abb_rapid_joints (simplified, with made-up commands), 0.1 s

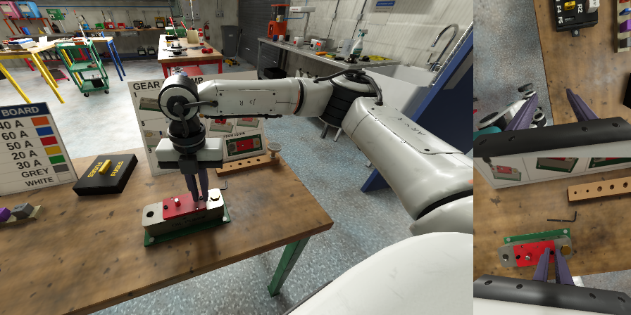R joints 94 28 -88 100 -85 93 99, 441 -92 87, 0 0 -100, -45 -89 0, 14. L joints 112 65 -101 117 -78 94 -49, 390 293 121, 0 0 -100, 98 -18 0, 74. Torso joints 331. Base. Camera 145 -40 459, 67 -36 -65, -47 -88 0
T_ROB_R: MoveAbsJ [94.4,28.4,-88.1,100.4,-85.3,93.2,99.1], v10, fine, tool0;
T_ROB_R: g_MoveTo 13.9;
T_ROB_L: MoveAbsJ [111.7,65.3,-100.9,117.3,-78.1,93.8,-48.9], v10, fine, tool0;
T_ROB_L: g_MoveTo 73.6;
Set_torso [330.7];
Set_base [0.0,0.0,0.0];

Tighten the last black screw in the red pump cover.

T_ROB_R: MoveAbsJ [93.5,28.7,-87.1,100.7,-85.9,93.5,72.1], v40, fine, tool0;
